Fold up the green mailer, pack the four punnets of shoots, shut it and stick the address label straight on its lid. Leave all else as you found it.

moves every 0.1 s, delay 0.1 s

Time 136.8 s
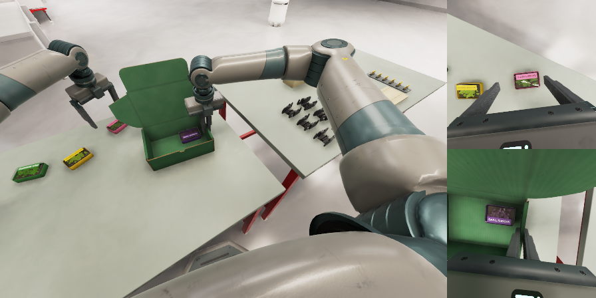C551 R477621375496599510592500539009e565545363 L368616390485598508545500589122e367547300

hold
hold
hold
R500499498500500500514 L507515503497502495500
R499496498500501500513 L512530506495504491500
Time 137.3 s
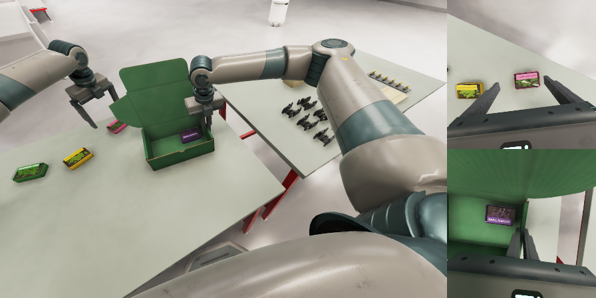C551 R477621375496599510592500539009e565545363 L368615390484598508545500589122e367547300

R499483498 L512541506495504491500
R499468499 L506539504498502495484
R500456499 L502527500
R503454498500497500500 L500513498501500500464
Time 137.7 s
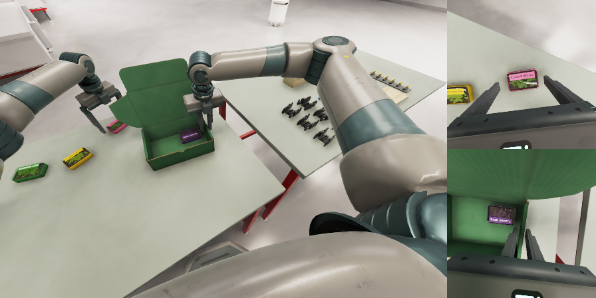C551 R477616375496599510593500538022e564542362 L371628393494600503549500587120e374554304

R517463501499487499500
R533473504498474498504 L500497498
R544480507497466497500e538491492 L498480496
R548482508497462496500 L493461492500501500496
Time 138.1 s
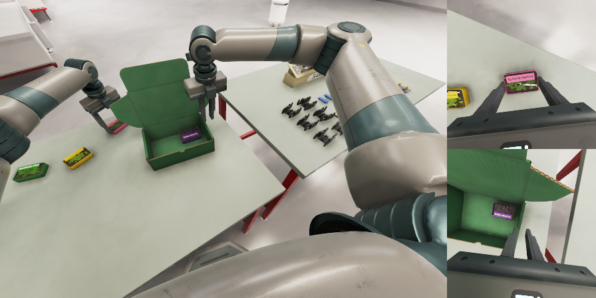C551 R482603376496600509586499550026e570536362 L371631393494600504549500587087e374556305

R548481507497462496500 L480453482500503500500
R548481506497462496504 L469459469500504500500e469478476
R548482507497462496500 L467469458500506500500
R545483507497464496500 L476474453500507500500
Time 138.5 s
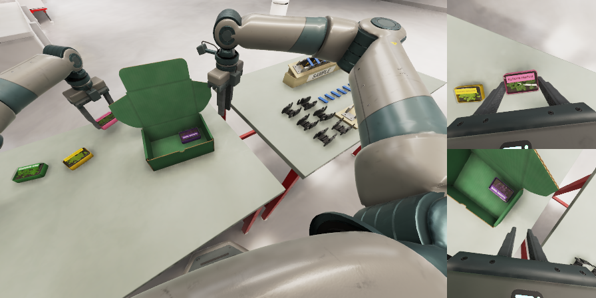C551 R498596378497600503555499584030e583533358 L365618388494600504551500586087e366550299

R531488505498474497500 L492478447499509499500
L507481443499510499500
L517484440499511499500e467495456
L523485439499512500500e473493458
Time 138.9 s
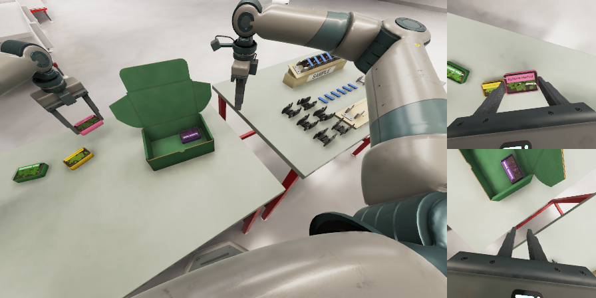C551 R510592381500600500524501597030e591533355 L360610370494600505559499580087e350546282

L530486443499512499500
R501500499 L536488450498512499500
L544490462498513499500
L552492473498513500500
